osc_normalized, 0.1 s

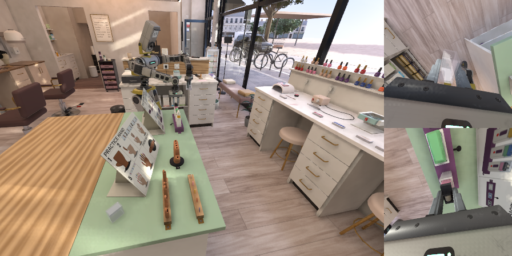R 526 -313 155, 0 0 -100, -84 -54 0, 23. L 457 154 182, 0 0 -100, -13 -99 0, 33. Base. Camera 1138 -1505 696, -31 81 -51, 93 37 2

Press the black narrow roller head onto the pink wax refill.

[0.000, 0.000, 0.037, 0.000, 0.000, 0.000, 1.00, 0.000, 0.000, 0.000, 0.000, 0.000, 0.000, 1.00, 0.000, 0.000, 0.000]
